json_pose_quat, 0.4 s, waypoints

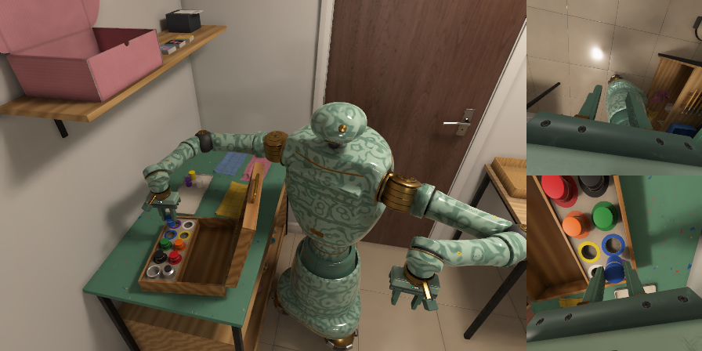R 500 -473 909, -2 0 -100, 50 -87 -1, 31. L 344 369 947, 0 0 -100, 37 -93 0, 41. Base. Camera 944 355 1750, -63 -50 -60, -61 79 -2
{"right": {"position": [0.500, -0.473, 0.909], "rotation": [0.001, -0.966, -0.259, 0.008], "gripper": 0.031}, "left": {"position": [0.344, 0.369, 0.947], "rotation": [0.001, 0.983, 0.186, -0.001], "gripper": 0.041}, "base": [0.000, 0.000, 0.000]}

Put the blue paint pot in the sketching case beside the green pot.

{"right": {"position": [0.519, -0.462, 0.883], "rotation": [-0.002, -0.966, -0.258, 0.010], "gripper": 0.000}, "left": {"rotation": [0.003, 0.983, 0.186, -0.008]}, "base": [0.000, 0.000, 0.001]}
